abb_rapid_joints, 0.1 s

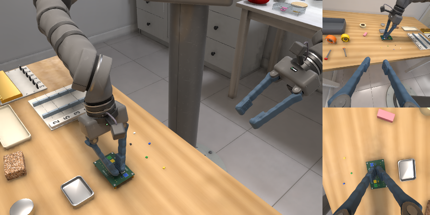R joints 73 17 -86 63 -128 85 -32, 659 -72 28, 10 14 -98, 80 -61 0, 1. L joints 30 70 -45 116 102 -39 161, 523 225 138, 47 -67 -58, -82 -58 0, 40. Camera 1092 142 568, -78 -18 -61, -22 98 -1
T_ROB_R: MoveAbsJ [72.6,17.4,-85.9,62.9,-127.6,84.9,-31.6], vmax, fine, tool0;
T_ROB_R: g_MoveTo 1.0;
T_ROB_L: MoveAbsJ [29.7,70.1,-45.4,115.9,102.0,-39.2,161.0], vmax, fine, tool0;
T_ROB_L: g_MoveTo 39.9;

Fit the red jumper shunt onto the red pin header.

T_ROB_R: MoveAbsJ [72.7,17.4,-85.9,63.1,-127.6,85.0,-31.5], vmax, fine, tool0;
T_ROB_R: g_MoveTo 16.0;
